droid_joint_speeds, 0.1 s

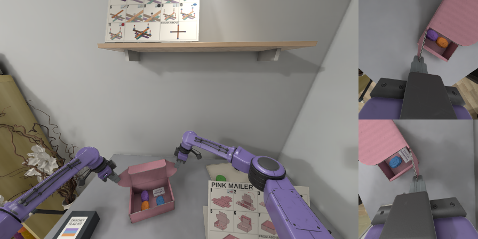R joints 91 34 84 66 -50 -83 -14, 650 -167 986, 11 33 -94, 92 -39 -3, 2. L joints 83 33 98 64 -57 -91 -12, 652 162 986, 11 -33 -94, -93 -37 2, 2. Torso joints 791. Base. Camera 137 -27 1539, 87 -26 -43, -29 -96 0

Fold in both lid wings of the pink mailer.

[0.20, 0.23, -0.24, 0.61, -0.40, 0.37, 1.01, 1.00, -0.07, 0.13, 0.09, 0.40, -0.39, 0.15, 0.78, 1.00, -0.003, 0.000, 0.000, 0.00]
